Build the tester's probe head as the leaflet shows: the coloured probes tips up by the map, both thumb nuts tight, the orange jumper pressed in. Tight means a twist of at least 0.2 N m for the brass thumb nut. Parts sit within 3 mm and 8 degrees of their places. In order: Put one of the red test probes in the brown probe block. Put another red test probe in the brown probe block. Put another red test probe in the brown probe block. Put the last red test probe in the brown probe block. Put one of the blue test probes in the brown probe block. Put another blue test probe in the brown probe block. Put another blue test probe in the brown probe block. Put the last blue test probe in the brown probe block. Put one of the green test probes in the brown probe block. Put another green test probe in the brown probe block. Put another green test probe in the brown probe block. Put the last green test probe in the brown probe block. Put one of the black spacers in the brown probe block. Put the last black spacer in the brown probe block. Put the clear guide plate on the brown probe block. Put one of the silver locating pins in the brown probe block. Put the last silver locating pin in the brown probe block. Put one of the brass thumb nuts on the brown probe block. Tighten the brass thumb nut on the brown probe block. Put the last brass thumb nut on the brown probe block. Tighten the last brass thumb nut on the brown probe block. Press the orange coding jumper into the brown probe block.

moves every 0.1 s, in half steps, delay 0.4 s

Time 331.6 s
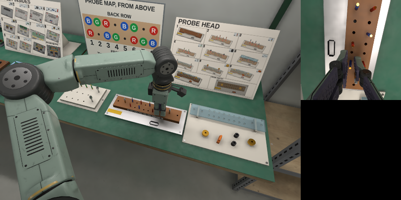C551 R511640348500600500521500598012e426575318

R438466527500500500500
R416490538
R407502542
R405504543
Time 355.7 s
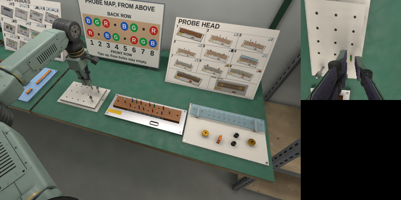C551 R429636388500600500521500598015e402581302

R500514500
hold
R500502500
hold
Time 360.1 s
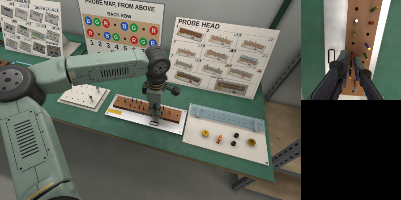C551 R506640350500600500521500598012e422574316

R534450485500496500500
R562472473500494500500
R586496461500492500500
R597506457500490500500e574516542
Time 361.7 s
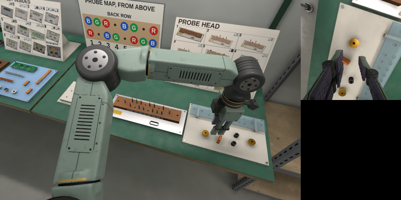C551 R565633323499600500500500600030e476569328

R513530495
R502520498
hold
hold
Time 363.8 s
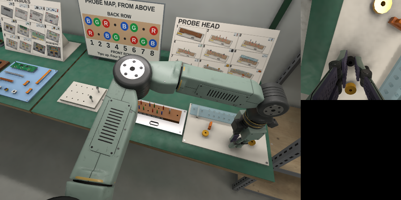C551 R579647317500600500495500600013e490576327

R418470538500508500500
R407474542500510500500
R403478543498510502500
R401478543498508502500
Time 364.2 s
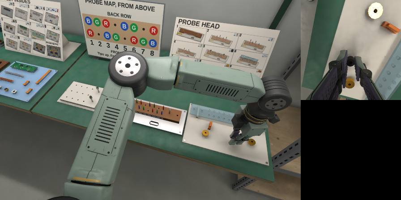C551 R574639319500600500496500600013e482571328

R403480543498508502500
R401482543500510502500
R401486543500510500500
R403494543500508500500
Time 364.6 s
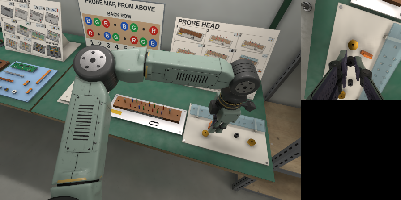C551 R554634328501600500503500600013e461569328

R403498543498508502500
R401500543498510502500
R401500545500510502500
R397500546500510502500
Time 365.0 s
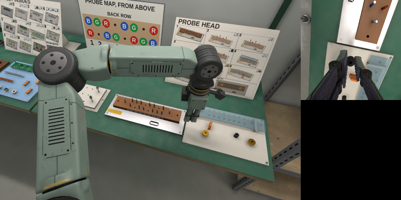C551 R532630338501600500510499599013e440569323

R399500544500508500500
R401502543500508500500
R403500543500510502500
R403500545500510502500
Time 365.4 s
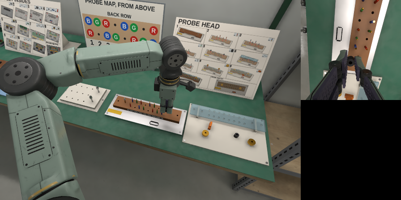C551 R510630347500600500518500598013e423572316

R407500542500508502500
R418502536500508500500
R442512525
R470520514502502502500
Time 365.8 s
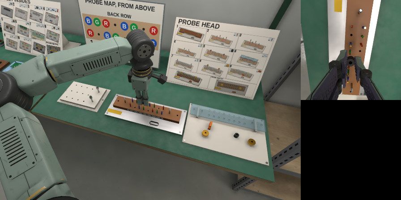C551 R488630357500600500525500597013e411575308

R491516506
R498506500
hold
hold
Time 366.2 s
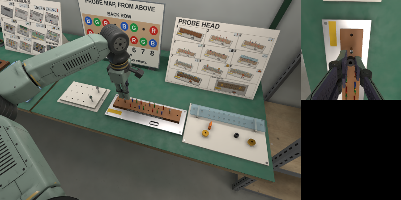C551 R473632363501600500529500596013e405578304

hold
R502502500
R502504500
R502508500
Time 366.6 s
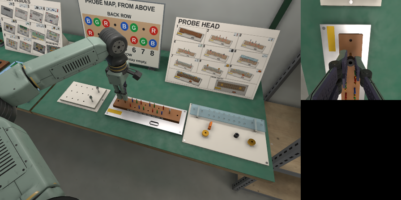C551 R472633364500600501529500596013e405578304

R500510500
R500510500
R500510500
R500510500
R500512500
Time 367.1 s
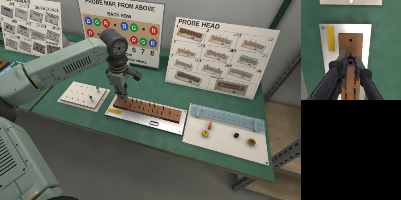C551 R473635364500600500529500596013e405579304

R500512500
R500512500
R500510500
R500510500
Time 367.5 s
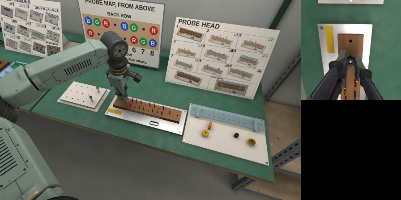C551 R473637364500600501529499596013e405580304

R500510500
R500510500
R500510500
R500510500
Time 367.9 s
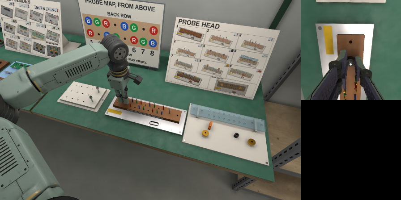C551 R473639364500600500529500596013e405581304

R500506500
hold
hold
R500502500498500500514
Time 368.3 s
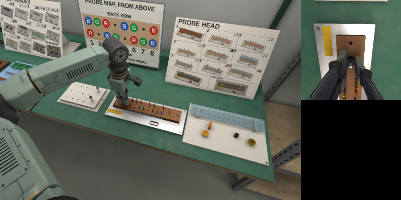C551 R473641364500600501529500596013e405582304

R500502500498500500511
hold
R500496500
R500478500
R502458500500500500506
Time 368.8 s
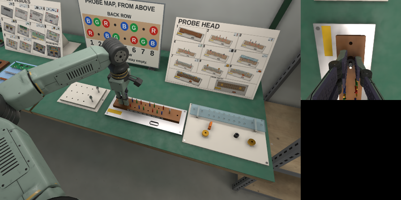C551 R473642364500600500529500596018e405582304

R513442495
R530442489
R561466479
R588492469
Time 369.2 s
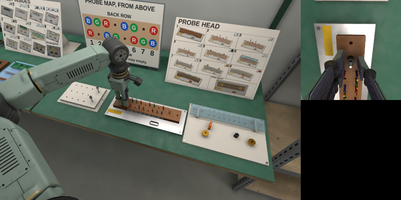C551 R473638364500600500529500596024e405580304

R601504466
R603506464
R605504464
R599504467
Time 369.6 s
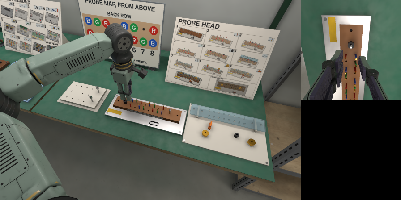C551 R483629360500600500529500596030e411575308

R601506464
R603506464
R601504464
R603504464
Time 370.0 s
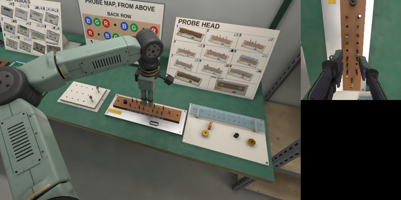C551 R505630353499600500529500596030e425573317

R603504464
R603504464
R603504464
R599506465
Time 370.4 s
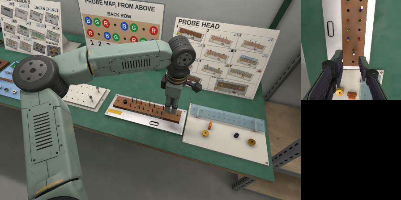C551 R527631345499600500529501596030e442572325

R603506464
R601504466502500498500
R601504464
R597506467
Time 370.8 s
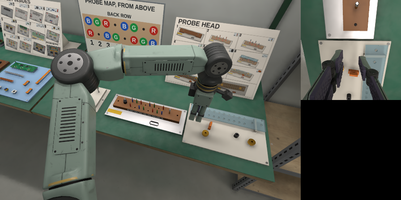C551 R550632337499600499529501596030e463572329

R586510472
R567516478
R538526486
R515530495
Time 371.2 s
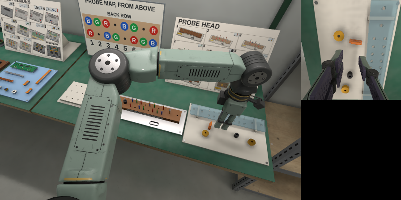C551 R572633329499600500529500596030e485573328

R504520501
R500506500
hold
hold
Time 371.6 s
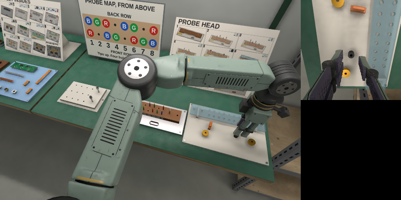C551 R584638325499600500529500596030e494576326

R500516502
R500532502
R500538502
R500530500500500500470
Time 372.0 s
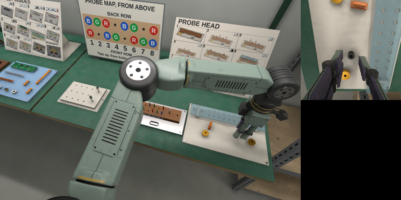C551 R584639325500600500529500596030e494576326

R500518500
hold
hold
R500500500
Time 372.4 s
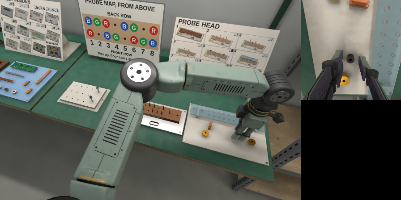C551 R584645326500600500529500596030e494579327

hold
hold
hold
R500496500
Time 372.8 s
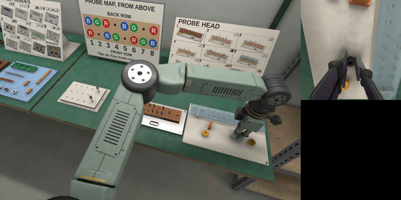C551 R584647325500600500529500596014e494580327

R500480500
R493460504
R468456511
R437462521
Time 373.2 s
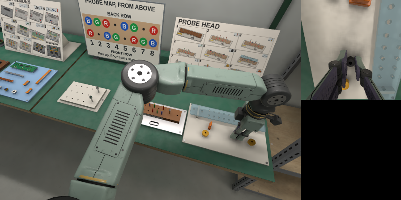C551 R584647325500600500529500596014e494580327

R417470532
R405476536
R398478538
R400478537
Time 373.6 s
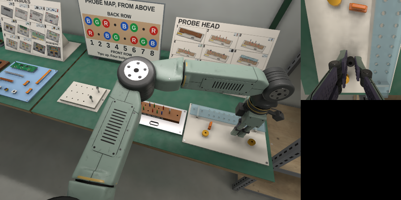C551 R580639327500600501529499596014e487575328

R402480537
R398480538
R398486538e409504486
R400492538
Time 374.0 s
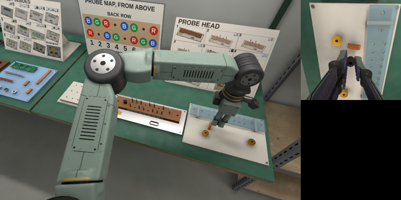C551 R559634335501600500529499596014e466572329

R403496537
R414500530
R443512520
R470522512
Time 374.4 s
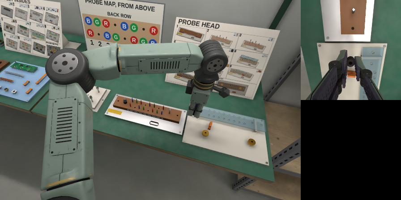C551 R537630343501600500529499596014e445572326

R489516504
R496506501
R500500500
hold
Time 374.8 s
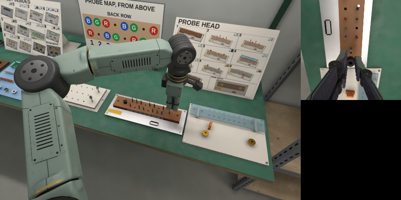C551 R521632349501600500529500596014e434574322

hold
R500502500
R500506502
R500508502
R500510500
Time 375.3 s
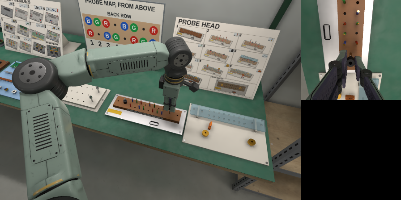C551 R520633349500600500529500596014e434574322

R502510498
R500512500
R500512500
R500512500
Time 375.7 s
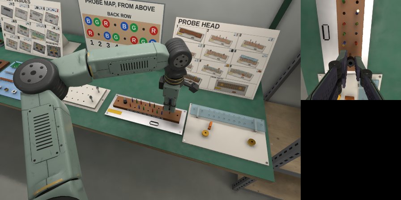C551 R520634349500600500529500596014e434575323

R500510500
R500510500
R500510500
R500510500
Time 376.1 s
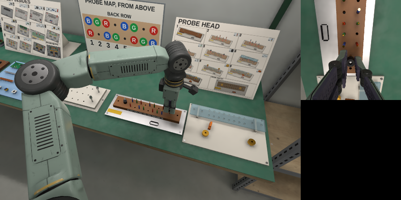C551 R520637349500600500529500596014e434576323

R500510500
R500512500
R500512500
R500510500
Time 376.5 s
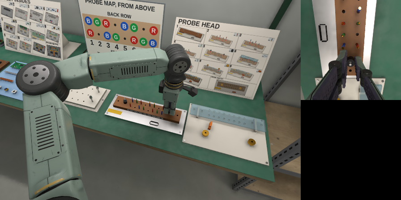C551 R520639349500600500529500596014e434577323

R500506500
hold
hold
R500502500500500500514
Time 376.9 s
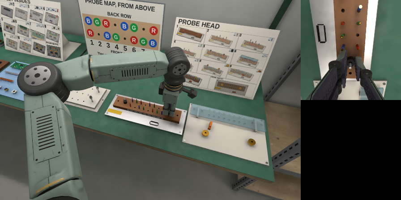C551 R520642349500600500529500596014e434578323

R500502500500500500510
hold
R500496500
R500478500
R502458500500500500540
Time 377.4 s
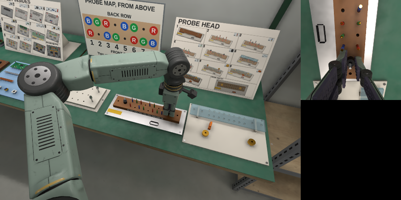C551 R520642349500600500529500596018e434578323

R514442499500500500540
R535440499500500500540
R567466496500500500540
R595496494500500500540
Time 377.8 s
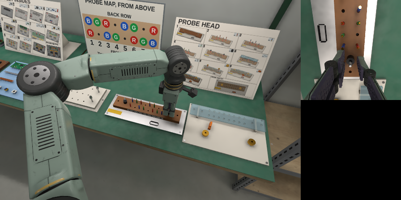C551 R520637349500600500529500596024e434576323

R607510492500500500533
R609510491
R607508492
R611510493
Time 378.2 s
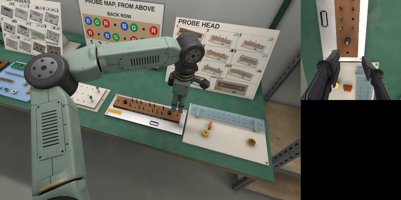C551 R534630348500600500529500596052e446572326

R609510493
R605510492
R591514493
R573520495
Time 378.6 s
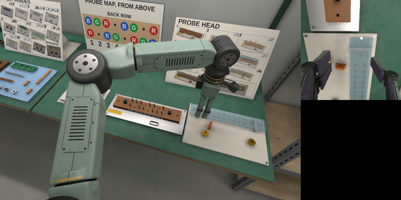C551 R557632347500600500529500596076e469574329

R543528499
R516532501
R502520502
R500506500
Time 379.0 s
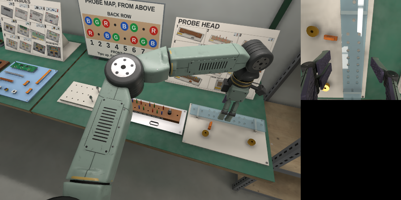C551 R577635345500600500529500596076e489577328

hold
hold
R500516500
R500530500
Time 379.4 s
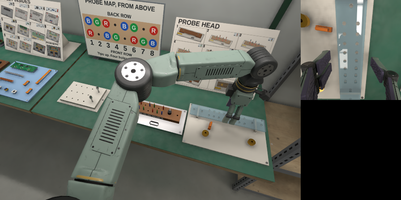C551 R579639345500600500529500596076e490579328

R500536500
R498530500500500500460
R500518500500500500460
R500508500500500500460
R500502500500502500460
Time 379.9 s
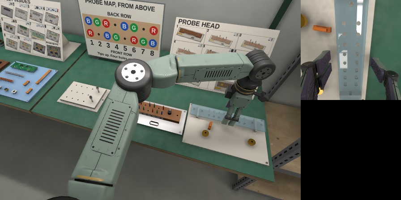C551 R579643345500600500529500596076e490581329

R500500500500500500460
R500498500500500500460
R500500500500500500490
R500500500500500500490
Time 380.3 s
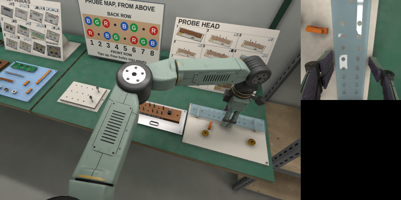C551 R579647345500600500529500596060e490582329

R500496500500500500490
R500478500
R498458500
R490440500
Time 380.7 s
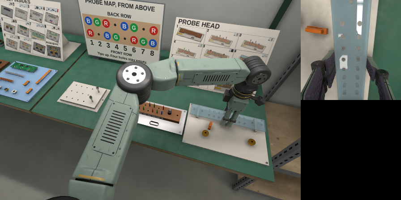C551 R579647345500600500530500596055e490582329

R474432503
R440454508
R410484511
R399498515
